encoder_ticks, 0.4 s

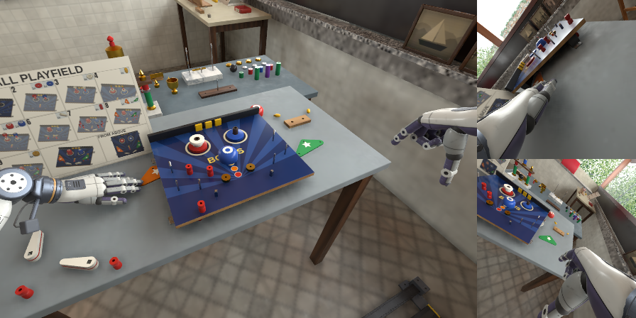R joints -34 70 64 126 83 -86 13, 382 -445 1007, 0 0 -100, 99 10 0, 72, tips 15 -12 123, 15 106 123, 6 43 75, -10 40 66, -21 39 59. L joints 34 43 -28 82 87 -69 -64, 587 259 773, 15 -11 -98, -30 94 -16, 30, tips 55 -104 75, 26 -144 96, 4 -155 100, -17 -141 102, -40 -123 85. Torso joints 619. Base. Head -13 44. Camera 130 -18 1334, 70 -16 -70, -22 -98 0
1660,2841,2775,3485,2997,1068,2196,72,15,-12,123,15,106,123,6,43,75,-10,40,66,-21,39,59,2437,2537,1725,2980,3041,1262,1322,30,55,-104,75,26,-144,96,4,-155,100,-17,-141,102,-40,-123,85,619,0,0,2048,1904,2549

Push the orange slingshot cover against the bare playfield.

1660,2844,2774,3485,2997,1069,2198,72,15,-13,123,15,107,123,6,43,74,-10,40,66,-21,39,60,2434,2538,1718,2976,3029,1262,1322,30,55,-104,75,26,-144,96,5,-153,103,-18,-145,97,-40,-123,86,619,0,0,2048,1904,2549
